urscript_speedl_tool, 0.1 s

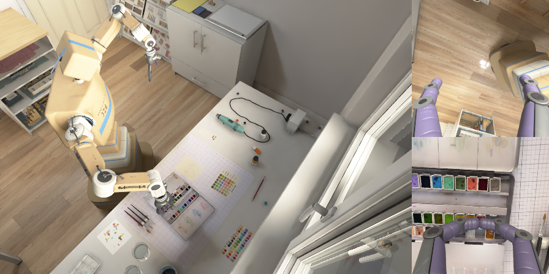R -172 1394 456, 11 99 -9, -68 0 -74, 0, tips 0 -8 129, 0 5 130. L -305 1214 1296, 0 100 0, -21 0 -98, 126, tips 0 75 146, 0 -74 147. Base. Camera 1406, 2 84 55, 100 -2 0

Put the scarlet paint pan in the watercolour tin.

speedl(in_tool([0.000, 0.000, 0.000, 0.00, 0.00, 0.00]), a=5) # right
rq_move(255) # right
set_thumb([0.000, 0.000, 0.000]) # right
set_index([0.000, 0.000, 0.000]) # right
speedl(in_tool([0.000, 0.000, 0.000, 0.00, 0.00, 0.00]), a=5) # left
rq_move(0) # left
set_thumb([0.000, 0.000, 0.000]) # left
set_index([0.000, 0.000, 0.000]) # left
set_base([0.000, 0.000, 0.00])
